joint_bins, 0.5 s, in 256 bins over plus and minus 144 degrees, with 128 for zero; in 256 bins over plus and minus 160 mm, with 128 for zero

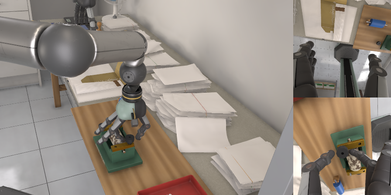R joints 98 55 -113 99 -73 2 -31, 514 -347 114, 0 0 -100, -96 26 0, 35, tips 0 -27 145, 23 99 132, 0 26 146, -23 102 129. L joints 129 22 -122 98 -70 33 -109, 544 133 321, 0 0 -100, 0 -100 0, 126, tips 0 76 145, 23 -74 147, 0 -74 147, -23 -74 147. Torso joints 724. Base. Camera 174 -1005 726, 43 73 -53, 88 -48 6

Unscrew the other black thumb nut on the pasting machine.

128 128 127 128 129 128 184 71 128 128 128 128 128 128 128 128 128 128 128 128 128 128 128 128 128 128 128 255 128 128 128 128 128 128 128 128 128 128 128 128 131 128 128 128
